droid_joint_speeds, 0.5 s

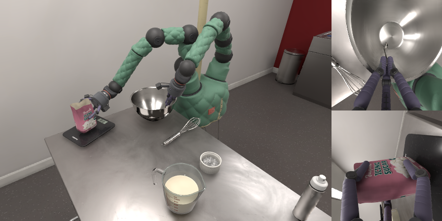R joints 109 -22 82 66 -48 -56 -89, -20 -799 109, 33 -92 -22, -53 1 -85, 85. L joints -68 61 -3 83 21 60 153, 151 -399 117, -41 -13 -91, -91 -4 41, 4. Torso joints 209. Camera 923 -1013 704, -66 52 -54, 61 79 1

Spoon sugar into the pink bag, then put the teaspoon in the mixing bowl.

[0.00, 0.00, 0.00, 0.00, 0.00, 0.00, 0.00, 0.21, 0.00, 0.00, 0.00, 0.00, 0.00, 0.00, 0.00, 0.83, 0.000]
